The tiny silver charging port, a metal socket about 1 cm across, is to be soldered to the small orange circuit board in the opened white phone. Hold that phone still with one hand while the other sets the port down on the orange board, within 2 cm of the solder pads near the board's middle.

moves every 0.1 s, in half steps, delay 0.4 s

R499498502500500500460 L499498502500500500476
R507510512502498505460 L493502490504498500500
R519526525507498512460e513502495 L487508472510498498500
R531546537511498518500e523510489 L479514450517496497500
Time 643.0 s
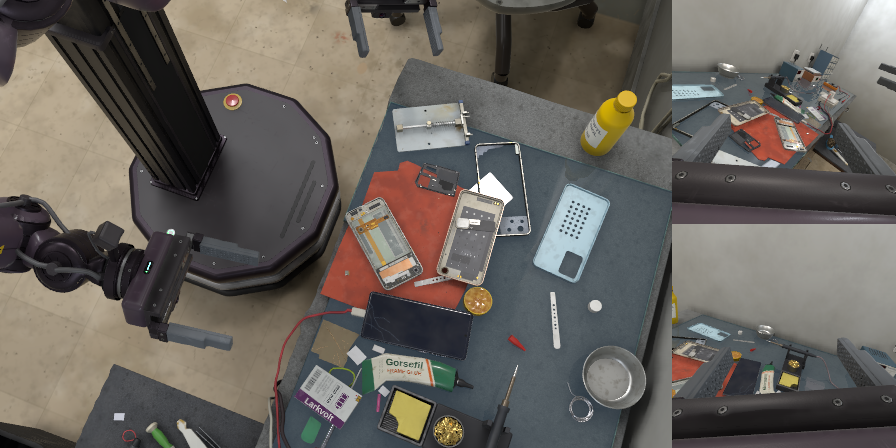C571 R459706295597507477481467408110e375633291 L511730393516507402406470482110e467683519

R542564546514496526460e526516488 L472522432526494497500
R546572548517494530460 L469530424529492496500
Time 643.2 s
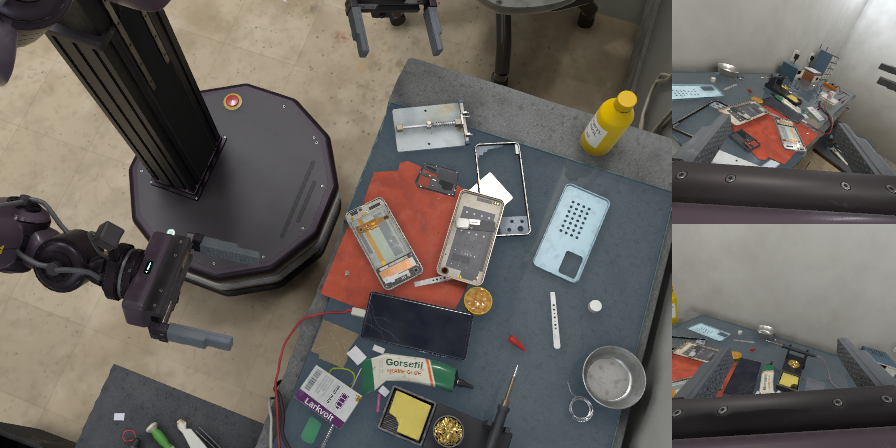C571 R459706296597508477481467408110e375633291 L511730393516508402406470482110e467683519

R542576546517494530460 L468534423529492494500
R540580543517494530466 L469540426531492495500
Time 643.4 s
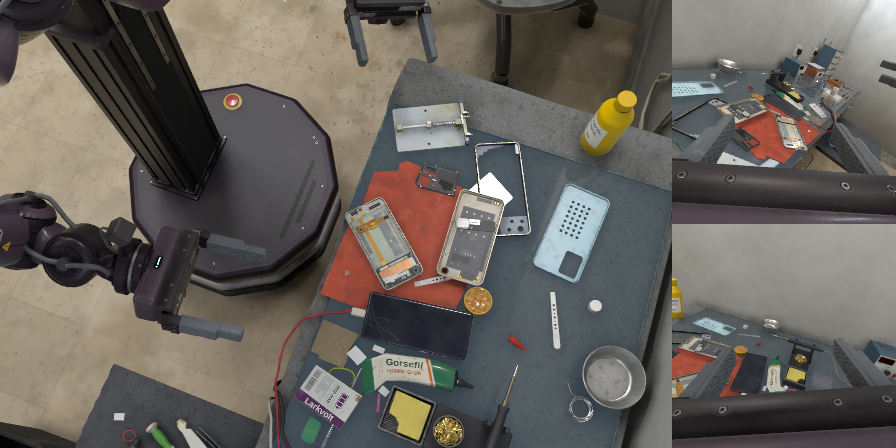C571 R462710299597514478484469406096e377633290 L509732389518512402406472480094e467684517

R538580537517494530500 L472544427531492495500
R537582535517494530500e525530494 L475550431530492497500e483556419
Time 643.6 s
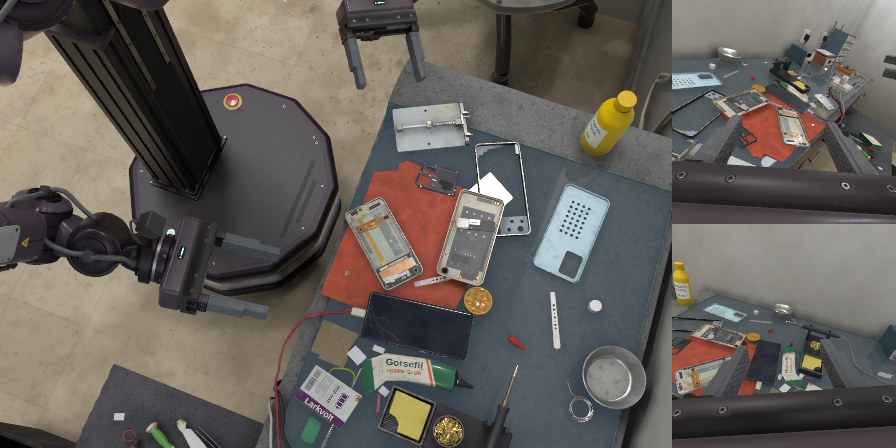C571 R467718304595525481488473404067e379636289 L506734381520522405407475474086e466688513

R537586535519494531500 L476554434530492497500e497548417
R532586530518494533500 L480558440529492496500e523532418
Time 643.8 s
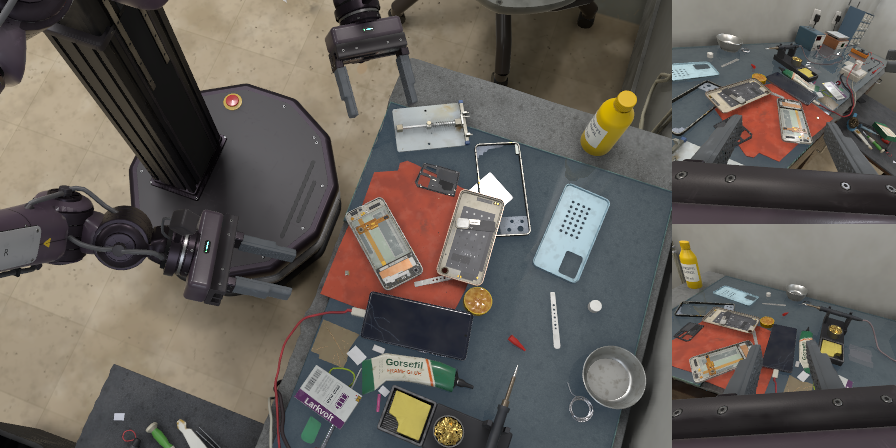C571 R472727309592537486493479403038e383638288 L503739372524532408407481469086e465694507

R535584525517496530500 L484560444527492495500e536520418
R527572522513496524500 L488550459521494497500e537512431
